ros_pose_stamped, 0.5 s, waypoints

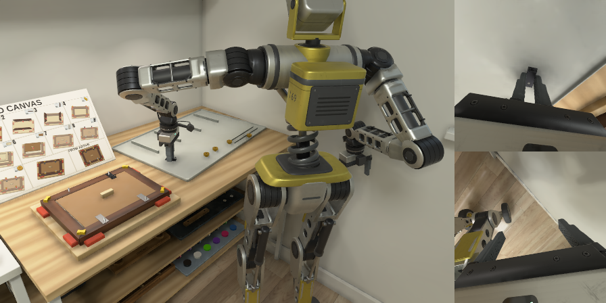R 112 -308 -16, -1 -20 -98, 11 -97 20, 110. L 320 410 17, 0 0 -100, -93 37 0, 17. Base. Camera -826 439 637, 86 -20 -46, -21 -98 4
right_pose: {position: {x: 0.1123, y: -0.3078, z: -0.0157}, orientation: {x: 0.993, y: 0.053, z: -0.013, w: 0.100}}
right_gripper: {position: 0.1100}
left_pose: {position: {x: 0.3199, y: 0.4098, z: 0.0169}, orientation: {x: -0.562, y: 0.827, z: 0.001, w: 0.002}}
left_gripper: {position: 0.0170}
base: {forward: 0.0000, left: 0.0000, turn_left: 0.000}

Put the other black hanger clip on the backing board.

right_pose: {position: {x: 0.1119, y: -0.3081, z: -0.0154}, orientation: {x: 0.993, y: 0.055, z: -0.011, w: 0.102}}
left_pose: {position: {x: 0.3199, y: 0.4098, z: 0.0419}, orientation: {x: -0.562, y: 0.827, z: 0.001, w: 0.001}}
left_gripper: {position: 0.0000}
base: {forward: 0.0000, left: 0.0000, turn_left: 0.001}
